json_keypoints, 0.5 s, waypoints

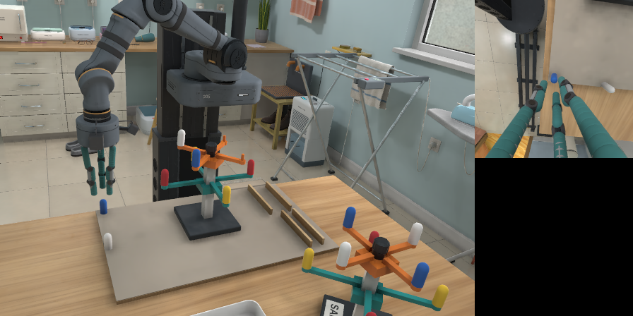R 347 -381 911, -1 0 -100, 65 76 -1, 29. Base. Camera 1320 -473 1467, -81 40 -43, 41 91 9
{"arm": {"points": [348.3, -381.2, 1031.0, 331.2, -399.8, 911.1, 363.4, -362.3, 910.8]}, "base": [0.0, 0.0, 0.000]}

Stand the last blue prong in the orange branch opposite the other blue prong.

{"arm": {"points": [347.5, -379.0, 979.5, 331.4, -397.9, 859.6, 364.3, -361.0, 859.5]}, "base": [0.0, -0.2, 0.000]}
